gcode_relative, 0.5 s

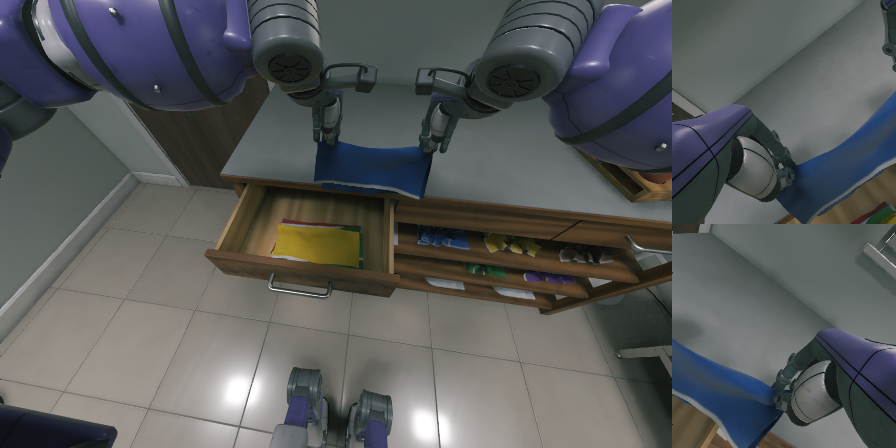R 548 -112 957, 2 0 -100, 100 0 2, 0, tips 18 49 120, 24 60 126, 4 56 124, -13 53 122. L 546 75 958, 2 0 -100, -100 5 -2, 0, tips 17 -48 121, 22 -59 126, 4 -55 124, -13 -52 122. Base. Head 8 56. Camera 177 11 1225, 55 8 -83, 14 -99 0

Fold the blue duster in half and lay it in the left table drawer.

M100 (base) -5.0 64.9 0.0
